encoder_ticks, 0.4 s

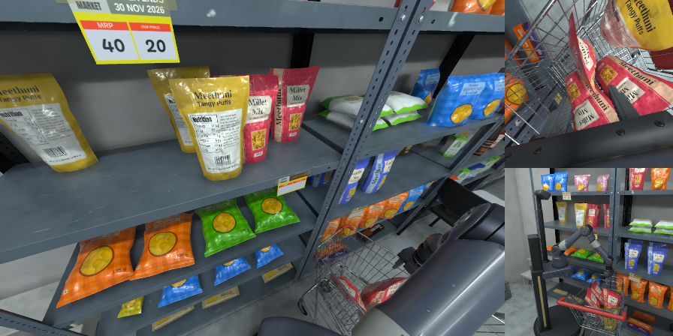R joints 44 59 76 0 45 18, 430 -358 860, 0 0 -100, -88 -48 0, 60. Torso joints 577. Base. Head 13 38. Camera 25 172 1616, 77 18 -61, 23 -97 0
2548,2724,2909,2044,2559,2248,60,577,0,0,2048,2201,2476

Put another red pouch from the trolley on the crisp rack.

2559,2861,2792,2042,2538,2241,60,577,0,0,2048,2200,2476
